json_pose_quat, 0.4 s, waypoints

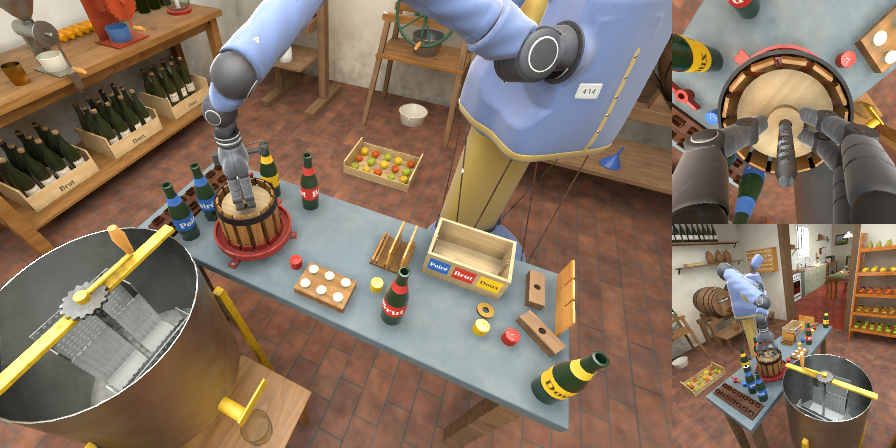R 218 -1069 184, 0 0 -100, 99 10 0, 37, tips 0 -31 176, 15 28 177, -15 28 177. Base. Camera 919 -941 824, -65 12 -75, 18 98 1
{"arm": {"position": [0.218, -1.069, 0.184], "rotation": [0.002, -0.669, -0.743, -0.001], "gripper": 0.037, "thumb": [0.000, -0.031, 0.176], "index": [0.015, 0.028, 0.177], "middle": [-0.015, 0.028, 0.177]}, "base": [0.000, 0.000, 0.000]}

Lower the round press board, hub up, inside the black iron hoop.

{"arm": {"position": [0.218, -1.069, 0.180], "rotation": [0.001, -0.669, -0.743, -0.001], "gripper": 0.036, "thumb": [0.000, -0.032, 0.177], "index": [0.015, 0.029, 0.177], "middle": [-0.015, 0.029, 0.177]}}
